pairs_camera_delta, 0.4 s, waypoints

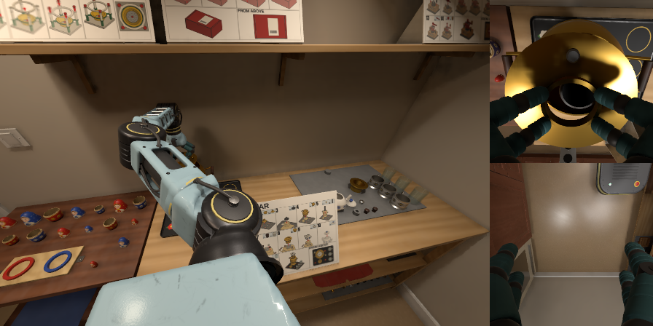R 372 495 -256, 0 81 59, -21 -57 79, 112, tips 19 -66 131, 19 66 131, -19 66 131, -19 -66 131. L -295 -17 755, 0 82 57, 98 -12 17, 41, tips 19 29 113, 19 -29 114, -19 -29 114, -19 29 114. Base. Head 78 36. Camera 1519, 0 -81 -59

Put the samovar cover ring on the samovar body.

R: position x=+0 y=+0 z=+0 | L: position x=+4 y=+0 z=+4 rotation rx=+0.5 ry=-0.8 rz=+0.2 grip=-15 thumb thumb_x=+0 thumb_y=-8 thumb_z=-3 index index_x=+0 index_y=+13 index_z=-6 middle middle_x=+0 middle_y=+14 middle_z=-7 ring ring_x=+0 ring_y=-13 ring_z=-7 | base forward=+0 left=+0 turn_left=+0.0
